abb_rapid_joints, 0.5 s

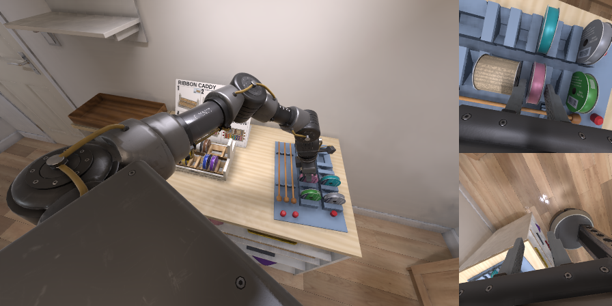R joints 130 56 -129 116 -77 17 44, 446 -415 313, 0 0 -100, -98 -18 0, 40. L joints 84 8 -117 64 -42 6 -89, 640 48 72, 17 -30 -94, -87 -49 0, 32. Torso joints 835. Base. Head 40 50. Camera 109 49 707, 49 41 -77, 64 -77 0
T_ROB_R: MoveAbsJ [130.3,55.8,-128.7,116.3,-77.1,17.2,44.3], vmax, fine, tool0;
T_ROB_R: g_MoveTo 40.1;
T_ROB_L: MoveAbsJ [83.7,8.0,-117.0,64.4,-41.8,6.2,-88.9], vmax, fine, tool0;
T_ROB_L: g_MoveTo 31.7;
Set_torso [835.2];
Set_base [0.0,0.0,0.0];
Set_head [39.9,50.0];

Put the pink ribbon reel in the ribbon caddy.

T_ROB_L: MoveAbsJ [83.8,8.1,-117.0,64.5,-41.9,6.1,-88.8], vmax, fine, tool0;
T_ROB_L: g_MoveTo 9.7;
Set_head [39.8,50.0];
